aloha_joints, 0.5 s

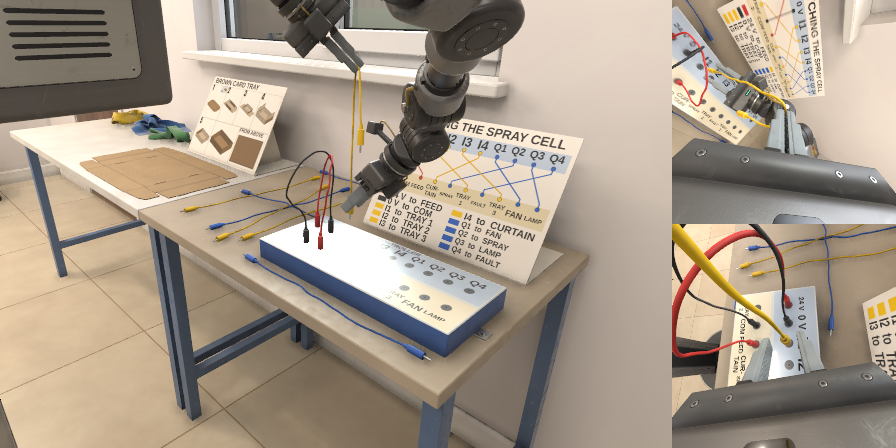R joints 79 9 -127 61 -17 35 62, 577 -7 867, -15 64 -75, 98 17 -5, 35. L joints 98 13 -92 116 -70 -36 56, 557 -17 1138, 62 -37 -69, 49 -50 71, 2. Torso joints 830. Base. Camera -83 -600 1208, 66 64 -40, 70 -71 1
[1.709, 0.234, -1.602, 2.017, -1.217, -0.633, 0.984, 0.02, 1.385, 0.164, -2.212, 1.058, -0.293, 0.611, 1.083, 0.32, 0.830, 0.000, 0.000, 0.000]

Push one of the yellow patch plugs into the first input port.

[1.709, 0.234, -1.602, 2.018, -1.217, -0.634, 0.984, 0.00, 1.382, 0.162, -2.212, 1.053, -0.293, 0.611, 1.083, 0.00, 0.830, 0.000, 0.000, 0.000]
